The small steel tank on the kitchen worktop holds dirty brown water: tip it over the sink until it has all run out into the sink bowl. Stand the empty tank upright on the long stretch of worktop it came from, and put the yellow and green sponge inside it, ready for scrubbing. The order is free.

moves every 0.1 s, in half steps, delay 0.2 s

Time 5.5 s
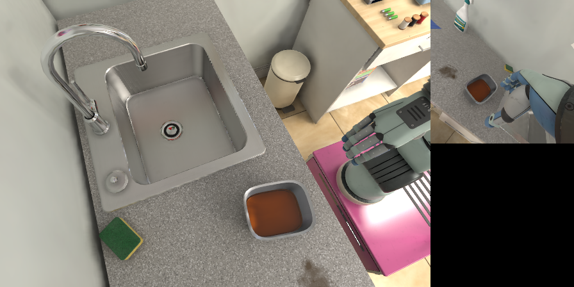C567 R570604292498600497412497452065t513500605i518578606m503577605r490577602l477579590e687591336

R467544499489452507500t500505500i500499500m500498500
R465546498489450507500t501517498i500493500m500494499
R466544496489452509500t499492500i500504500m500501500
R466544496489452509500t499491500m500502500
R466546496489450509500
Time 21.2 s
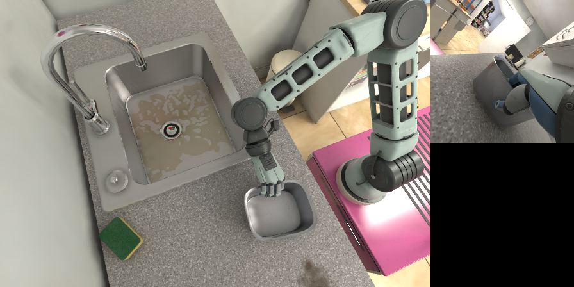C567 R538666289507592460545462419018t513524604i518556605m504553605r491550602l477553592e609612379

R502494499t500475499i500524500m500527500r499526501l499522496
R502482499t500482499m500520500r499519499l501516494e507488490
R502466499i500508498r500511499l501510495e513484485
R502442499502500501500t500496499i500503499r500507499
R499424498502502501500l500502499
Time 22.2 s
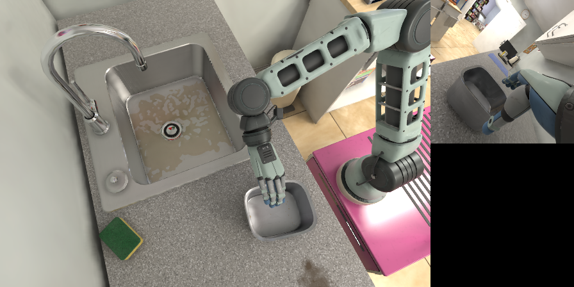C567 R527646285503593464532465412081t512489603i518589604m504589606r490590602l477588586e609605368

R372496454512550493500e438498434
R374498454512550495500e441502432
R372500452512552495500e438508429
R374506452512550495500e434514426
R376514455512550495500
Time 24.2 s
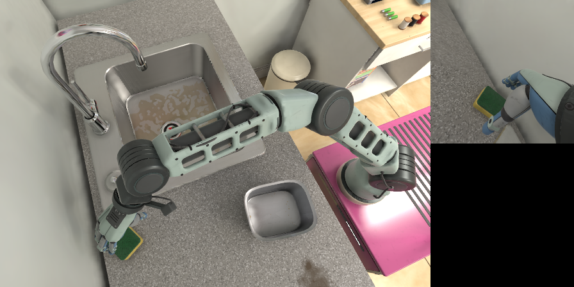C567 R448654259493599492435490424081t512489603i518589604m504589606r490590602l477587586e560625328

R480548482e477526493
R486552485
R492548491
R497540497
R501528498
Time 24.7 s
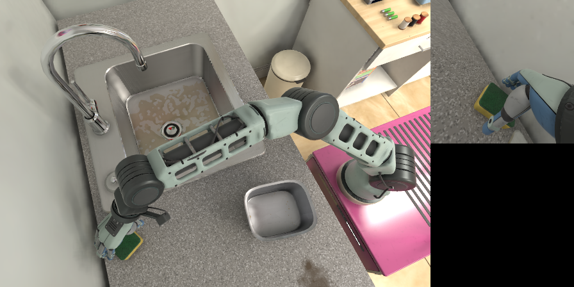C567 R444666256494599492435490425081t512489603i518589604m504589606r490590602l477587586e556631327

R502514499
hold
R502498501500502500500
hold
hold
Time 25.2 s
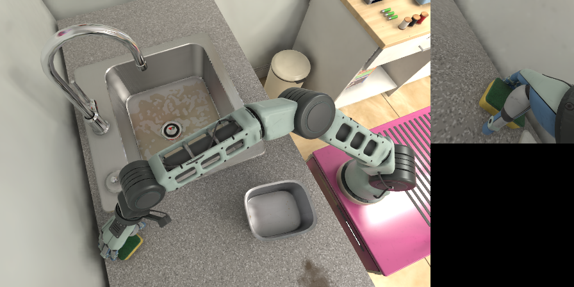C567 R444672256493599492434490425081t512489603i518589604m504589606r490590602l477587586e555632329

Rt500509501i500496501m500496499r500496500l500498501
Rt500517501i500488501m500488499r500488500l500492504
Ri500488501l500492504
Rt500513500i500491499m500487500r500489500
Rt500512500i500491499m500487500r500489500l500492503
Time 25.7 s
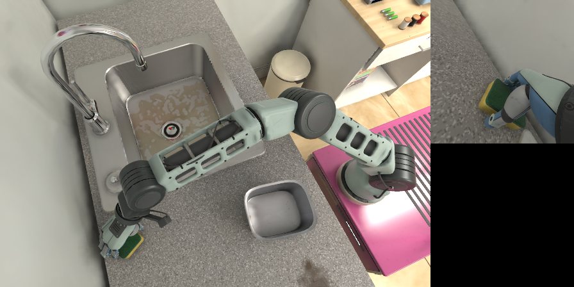C567 R444672256493599492434490425063t513503604i518578606m504579605r490580602l477581589e555632329

Rt500507501i500489500m500488501r500489500l500490502
Rt500503500i500496500m500496500r500493500
Rt500508500m500501500r500495500
R504494499
R504480499l500499500
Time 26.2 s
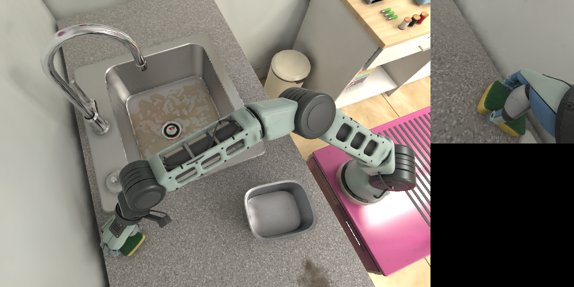C567 R444672256493599492434490425052t513506605i517571605m504571605r490570603l477570592e555632329

R504464499
R515446505
R530436511
R533446514
R528464510
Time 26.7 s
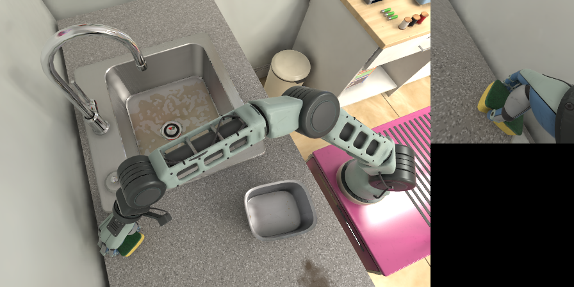C567 R447662257493599492434490426051t514509605i517572605m504572605r489569603l477570592e558628329

R517482507
hold
hold
R502498499
R504496499500498500500
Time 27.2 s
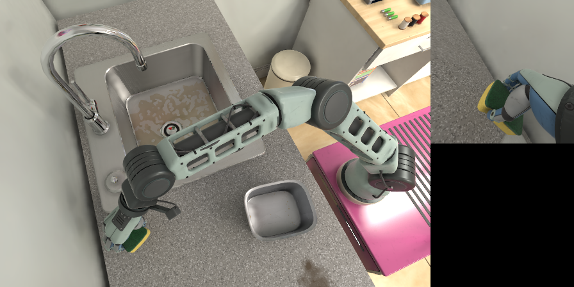C567 R450657259493599492434490425051t514509605i517572605m504572605r489569603l477570592e561625331

R516492501500496500500
R532486505502492501500
R553478510502486501500e534470527
R576472512502480499500
R597462516502474499500
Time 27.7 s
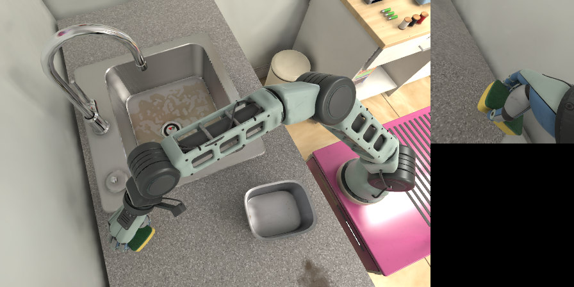C567 R457655260494600493439490421051t514509605i517572605m504572605r489569603l477570592e565621335

R615458520504470499500
R625460522504468499500
R627466521504466499500e569464556
R629476522505464497500e570470554
R633484523503464497500e570476554
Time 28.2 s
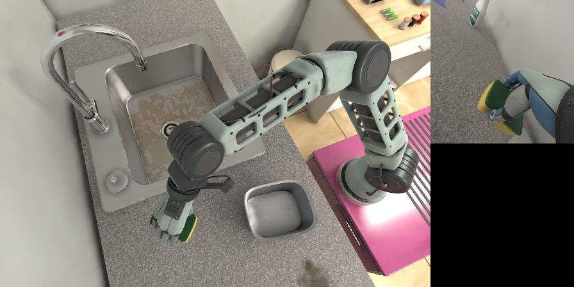C567 R487646265496600495463493407051t514509605i517572605m504572605r489569603l477570592e583610349

R632492525503464497500
R631496522505464497500
R629498522505464497500
R627498521505466497500
R611498520503470497500
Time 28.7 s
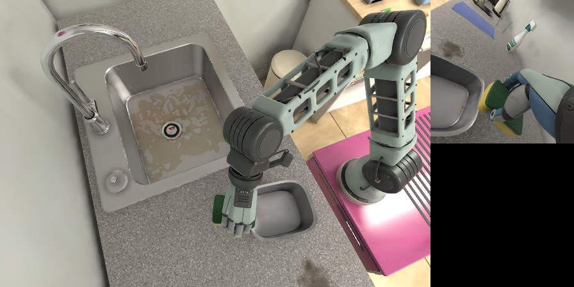C567 R522644271498600498496498400051t514509605i517572605m504572605r489569603l477570592e602605364

R591496517502474499500
R566498511502482499500
R544498507502490499500
R524498503501494498500
hold
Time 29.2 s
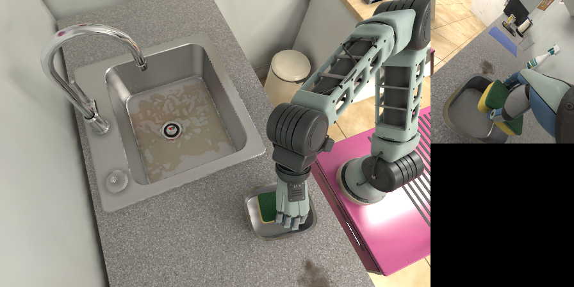C567 R544644274499600500516500401051t514509605i517572605m504572605r489569603l477570592e611606372

hold
hold
R504510499500498500500
R508526500500496500500
R506546500500496500500
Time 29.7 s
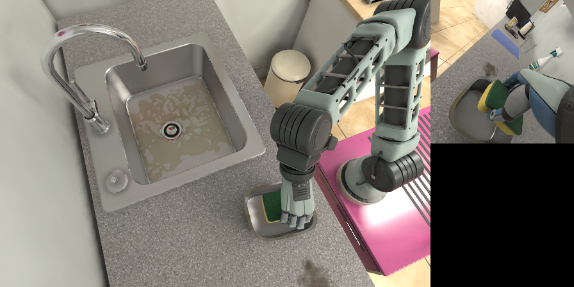C567 R545645274500600500517500402051t514509605i517572605m504572605r489569603l477570592e611607373

R504560499
R502564501
R502560501
R502550499
R502540499
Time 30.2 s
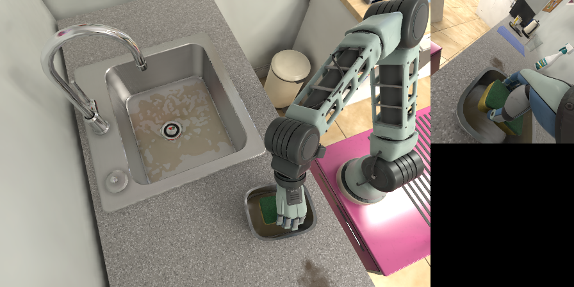C567 R546661275500600500519500402051t514509605i517572605m504572605r489569603l477570592e608610376

R502532499
R502526501
R504514499
hold
R502498499
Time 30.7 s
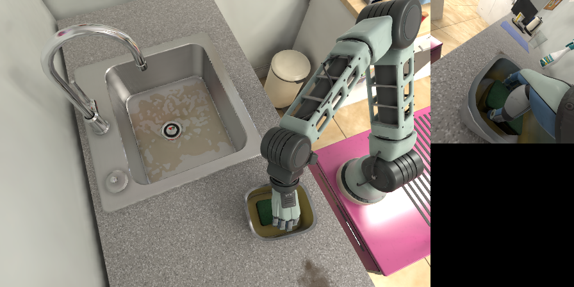C567 R546669275500600500519500402051t514509605i517572605m504572605r489569603l477570592e606612378

hold
hold
hold
Rt499504500i500500501m500501500r501500500l500501500
R502500499t499495501i500507501m500508501r500508501l500507499
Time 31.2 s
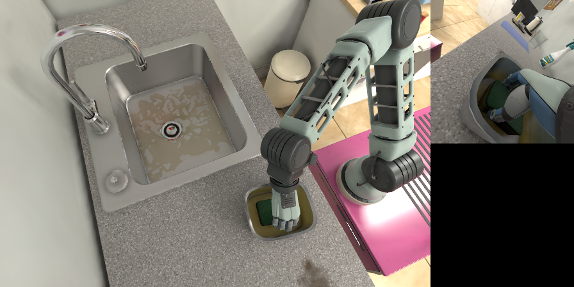C567 R546669275500600500519500402051t514509605i517572605m504572605r489569603l477570592e606612378

Rt499485499i500511500m500514500r500516500l500516495
Rt499483498i500512499m500515500r500517499
Rt499486497i500509498r500513498
R502496499t500493498i500506498m500505499r500506499l500504498
R502484499t500497499i500502499
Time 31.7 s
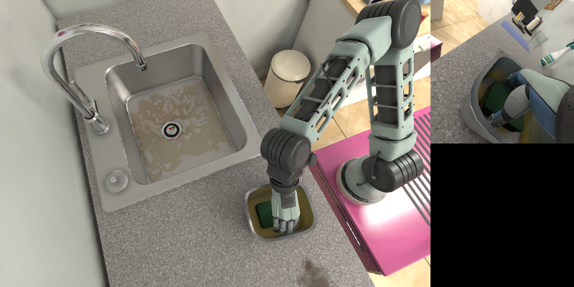C567 R546670275500600500519500402081t513492604i518587605m503588606r490589602l477585587e606612378

R502468499t500496499m500503499l500502499
R502448499
R502432499t500497499m500503499
R502422501m500503499
R504420501m500501500
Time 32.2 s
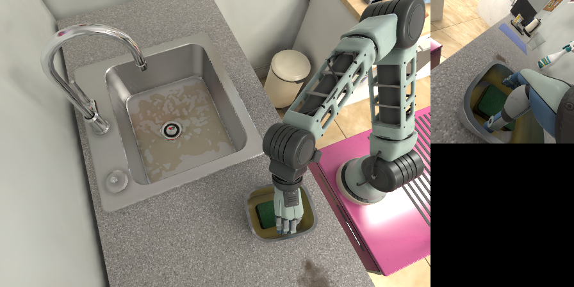C567 R546659275500600500519500402081t513489603i517585605m503590605r490591602l477588586e608610376

R514418502t500501501m500499501
R527418508
R544416515
R557418519m500499500
R555428518
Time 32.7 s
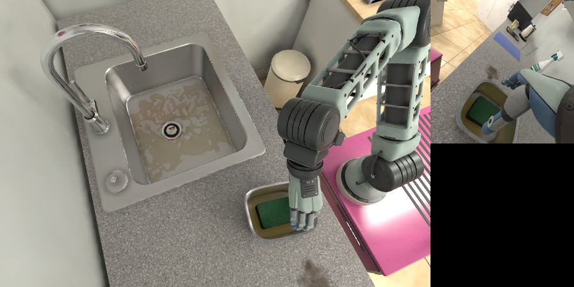C567 R551637277500600500519500402081t513489603i517585605m503590606r490591602l477588586e616606375

R547442516
R536456513
R523472507
R514484502
hold
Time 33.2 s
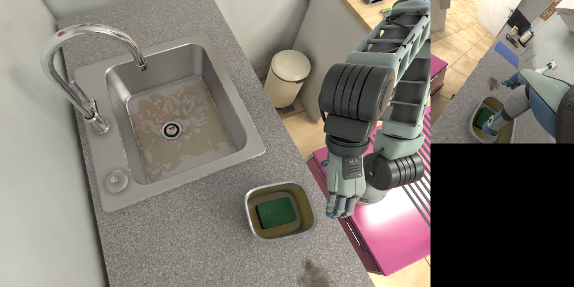C567 R561624281500600500519500402081t513490603i517585605m503589605r490591602l477588586e624604376

hold
hold
hold
hold
hold
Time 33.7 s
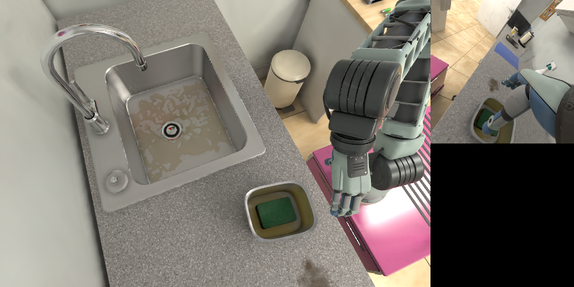C567 R562623281500600500519500402081t513490603i517585605m503589605r490591602l477588586e625604377

hold
hold
hold
hold
hold
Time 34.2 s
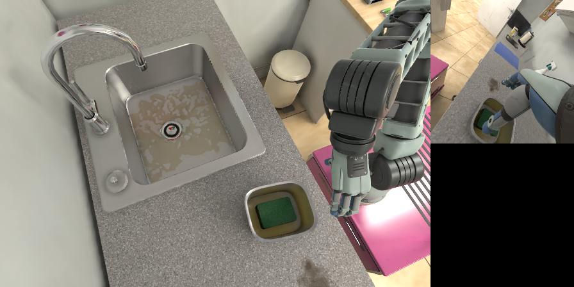C567 R562623281500600500519500402081t513490603i517585605m503589605r490591602l477588586e625604377

hold
hold
hold
hold
hold
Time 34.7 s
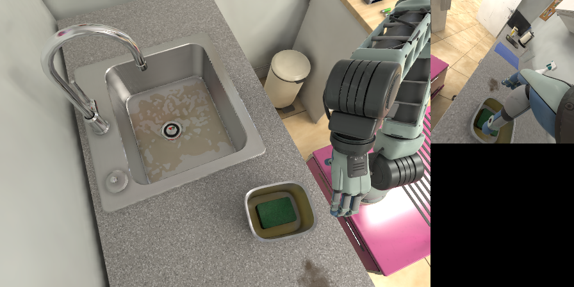C567 R562623281500600500519500402081t513490603i517585605m503589605r490591602l477588586e625604377

hold
hold
hold
hold
hold
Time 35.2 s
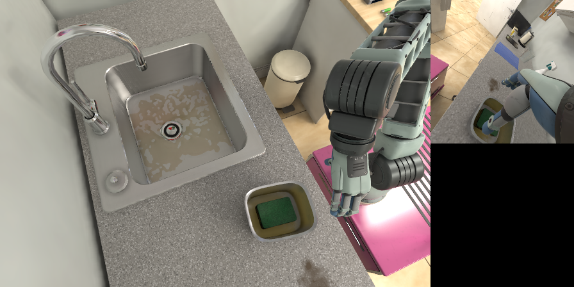C567 R562623281500600500519500402081t513490603i517585605m503589605r490591602l477588586e625604377

done
